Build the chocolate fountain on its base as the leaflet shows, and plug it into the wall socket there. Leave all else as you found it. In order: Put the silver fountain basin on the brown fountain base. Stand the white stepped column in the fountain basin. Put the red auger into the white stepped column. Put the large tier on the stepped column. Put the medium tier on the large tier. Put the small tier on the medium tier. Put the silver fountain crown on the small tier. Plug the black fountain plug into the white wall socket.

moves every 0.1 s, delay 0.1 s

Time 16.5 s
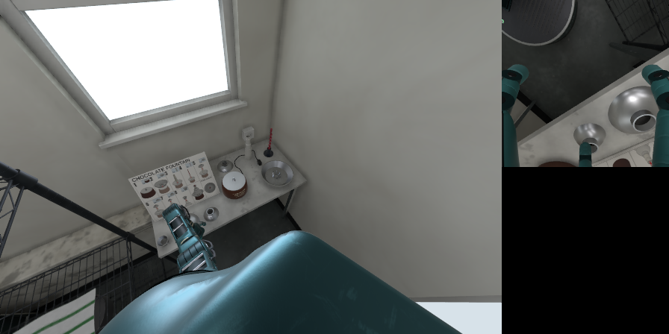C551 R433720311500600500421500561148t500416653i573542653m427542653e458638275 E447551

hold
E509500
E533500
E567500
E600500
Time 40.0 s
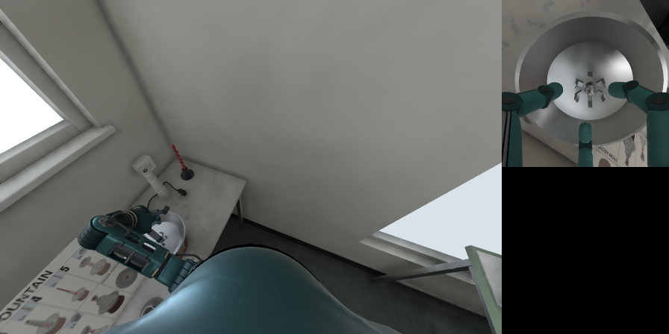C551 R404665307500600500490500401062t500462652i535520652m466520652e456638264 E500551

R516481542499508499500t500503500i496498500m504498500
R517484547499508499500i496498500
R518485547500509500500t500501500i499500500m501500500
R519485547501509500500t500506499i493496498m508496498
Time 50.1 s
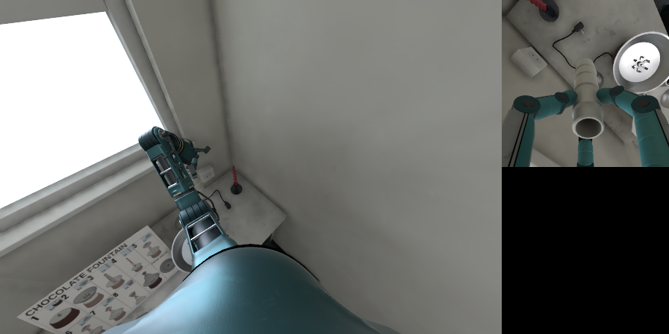C551 R434643360500600499459499409029t500480652i521512652m480512651e459620299 E500551

Ri473485484m526487485
Ri473485484m526487485
Ri473486484m526487485
R501499496500498500500i473486484m526487485
R501501490500496500500t500519491i473486484m526487485
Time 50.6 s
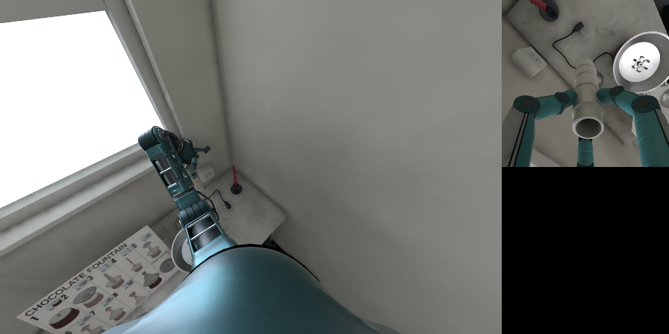C551 R434642360500600499459499409029t500480652i521512652m480512651e459620299 E500551

R500504481500493500500i473486484m526487485
R500505473500489500500i473486484m526488485
R500507465500486500500i473486484m526488485
R501508459500484500500i473486484m526488485
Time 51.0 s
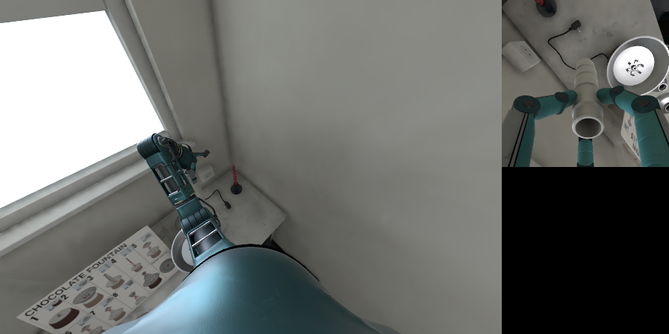C551 R434644353500600499469499405029t500479652i521512652m480512651e461625294 E500551

R501509455500483500500i473486484m526488485
R501509455500482500500i473486484m526488485
R501509456500482500500i473486484m526488485
R501509456500482500500i473486484m526488485
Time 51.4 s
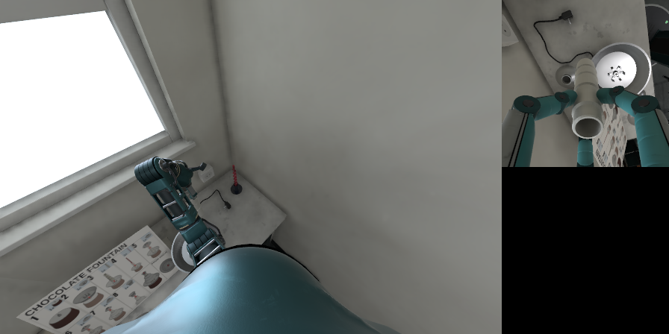C551 R434648335500600500493500400029t500479652i521512652m480512651e465636282 E500551

R502509456500483500500i473486484m526488485
R502509457500483500500i473486484m526488485
R502510462500484500500i473486484m526488485
R501511467499487500500i473486484m526488485
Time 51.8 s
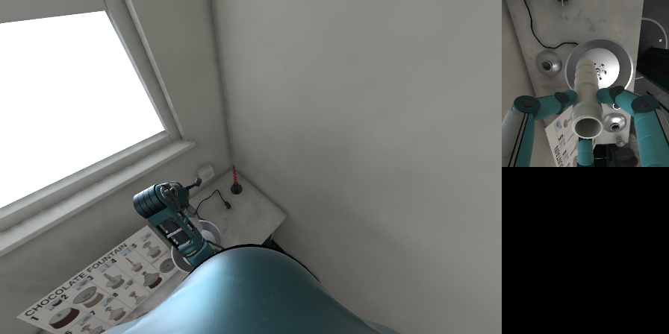C551 R435652316500600501519501402029t500479652i521512652m480512651e471643269 E500551

R501511476499491500500i473486484m526488485
R501510485499494500500i473486484m526488485
R500508493i473486484m526488485
R500505498i473486484m526488485
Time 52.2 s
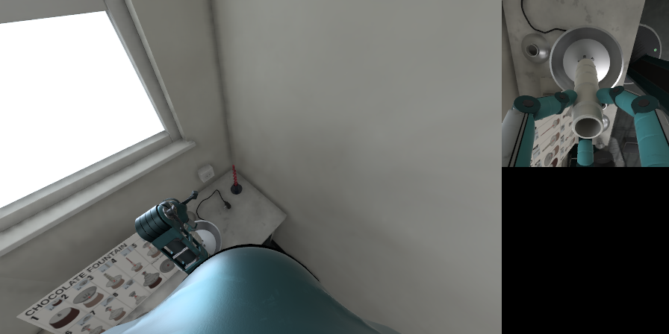C551 R435657306500600501534501406029t500479652i521512652m480512651e477647261 E500551

R500502500i473486484m526488485
Ri473486484m526488485
Ri473486484m526488485
Ri473486484m526488485
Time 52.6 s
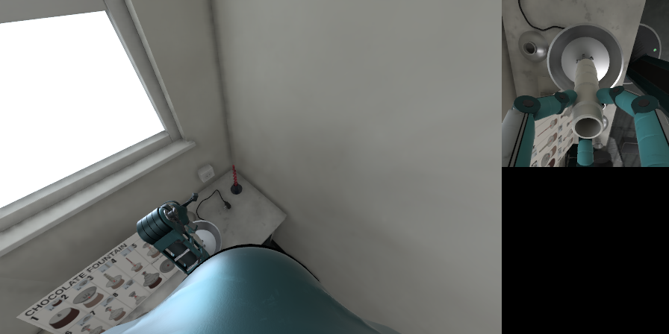C551 R435659305500600500534500406029t500479652i521512652m480512651e478647260 E500551

Ri473486484m526488485
R500500500i473486484m526488485
R500500500500500499500i473486484m526488485
R499501500i473486484m526488485
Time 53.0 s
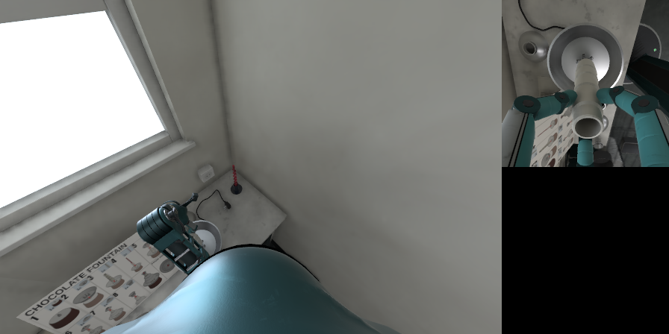C551 R435659305500600500534500406029t500479652i521512652m480512651e478647260 E500551

R498502500i473486484m526488485
R498504500i473486484m527488485
R499507499500500499500i473486484m527489485
R499510499i473486484m527489485
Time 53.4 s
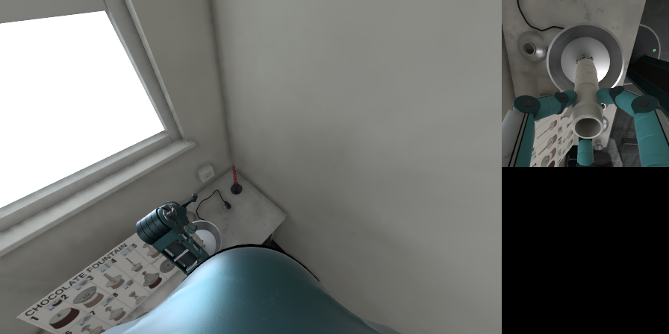C551 R434660305501600500534500406029t500479652i521512652m480512651e478647259 E500551

R499512500i473486484m527489485
R500513500i473486484m527489485
R501513500i473486484m527489485
R501512500i473486484m527489485
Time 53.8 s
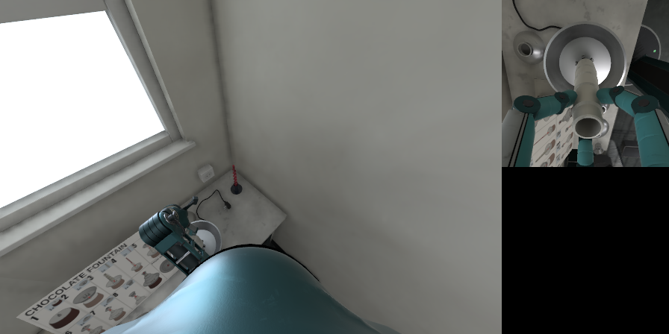C551 R434666305502600500534499406029t500479652i521512652m480512651e481648258 E500551

R500511500i473486484m527489485
R500508500i473486484m527489485
R500504500i473486484m527489485
Ri473486484m527489485
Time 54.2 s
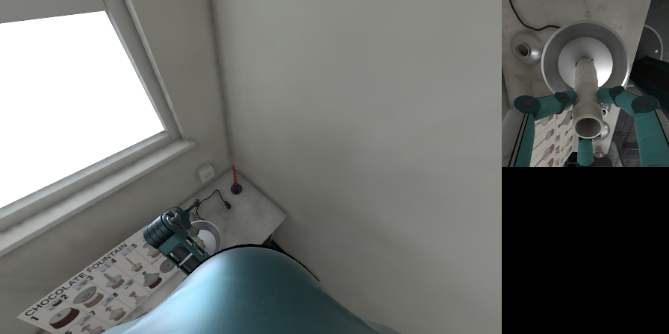C551 R434670305502600500534500406029t500479652i521512652m480512651e483649256 E500551

Ri473486484m527489485
Ri473486484m527489485
Ri473486484m527489485
R500501500t500515493i479489489m521492490
Rt500505498i492496497m507497497
Rt500499500i501500500m499500500
Rt500499500
Rt500498500i501501500m499501500
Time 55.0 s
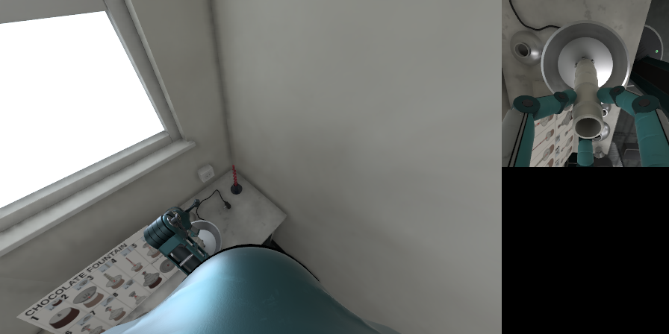C551 R434671305501600500534500406032t500478652i523513652m479512652e483649256 E500551

Rt500498500i501501500m498501500
Rt500493500i504503500m495503500
Rt500493500i505503500m494503500
Rt500494500m496502501
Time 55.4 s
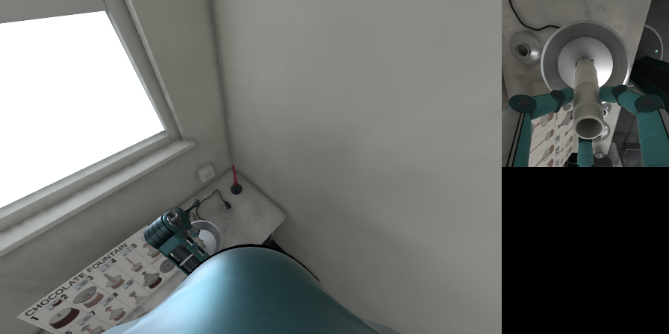C551 R434671305502600500534500406040t500473652i526515652m475514652e484649255 E500551

Ri501500500
hold
hold
R500495500
R500488500
